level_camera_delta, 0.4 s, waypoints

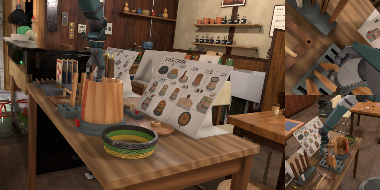R -231 173 1112, -51 80 -32, 68 60 42, 5, tips 19 55 118, 23 74 99, 5 76 104. Base. Camera 323, 2 20 98, 100 -9 0

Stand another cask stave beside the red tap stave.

R507458491500511500495t501506497i500499500m500499500
